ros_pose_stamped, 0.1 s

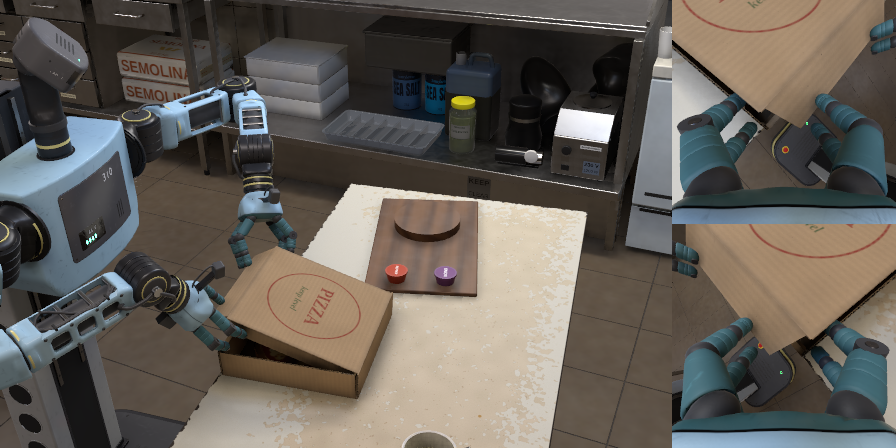R 405 -101 104, 21 59 -78, 75 -61 -26, 69, tips 19 -40 131, 19 46 131, -19 40 131, -19 -40 131. L 400 101 104, 25 -57 -78, -72 -65 25, 71, tips 19 40 131, 19 -47 131, -19 -40 131, -19 40 131. Base. Camera 998 -1079 961, -30 80 -51, 95 32 -5
right_pose: {position: {x: 0.4049, y: -0.1013, z: 0.1036}, orientation: {x: -0.868, y: -0.368, z: -0.227, w: 0.244}}
right_gripper: {position: 0.0694}
right_thumb: {thumb_x: 0.0186, thumb_y: -0.0400, thumb_z: 0.1309}
right_index: {index_x: 0.0186, index_y: 0.0456, index_z: 0.1311}
right_middle: {middle_x: -0.0186, middle_y: 0.0399, middle_z: 0.1309}
right_ring: {ring_x: -0.0186, ring_y: -0.0398, ring_z: 0.1312}
left_pose: {position: {x: 0.4001, y: 0.1009, z: 0.1041}, orientation: {x: 0.878, y: -0.345, z: 0.234, w: 0.235}}
left_gripper: {position: 0.0710}
left_thumb: {thumb_x: 0.0186, thumb_y: 0.0401, thumb_z: 0.1310}
left_index: {index_x: 0.0186, index_y: -0.0471, index_z: 0.1309}
left_middle: {middle_x: -0.0186, middle_y: -0.0398, middle_z: 0.1313}
left_ring: {ring_x: -0.0186, ring_y: 0.0401, ring_z: 0.1308}
base: {forward: 0.0000, left: 0.0000, turn_left: 0.000}

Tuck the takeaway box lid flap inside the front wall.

right_pose: {position: {x: 0.4054, y: -0.0942, z: 0.1003}, orientation: {x: -0.897, y: -0.343, z: -0.236, w: 0.146}}
right_gripper: {position: 0.0532}
right_thumb: {thumb_x: 0.0186, thumb_y: -0.0397, thumb_z: 0.1311}
right_index: {index_x: 0.0186, index_y: 0.0286, index_z: 0.1301}
right_middle: {middle_x: -0.0186, middle_y: 0.0396, middle_z: 0.1312}
right_ring: {ring_x: -0.0186, ring_y: -0.0399, ring_z: 0.1312}
left_pose: {position: {x: 0.4012, y: 0.0938, z: 0.0999}, orientation: {x: 0.907, y: -0.320, z: 0.239, w: 0.136}}
left_gripper: {position: 0.0555}
left_thumb: {thumb_x: 0.0186, thumb_y: 0.0403, thumb_z: 0.1306}
left_index: {index_x: 0.0186, index_y: -0.0306, index_z: 0.1308}
left_middle: {middle_x: -0.0186, middle_y: -0.0396, middle_z: 0.1314}
left_ring: {ring_x: -0.0186, ring_y: 0.0405, ring_z: 0.1308}
base: {forward: -0.0003, left: 0.0000, turn_left: 0.000}
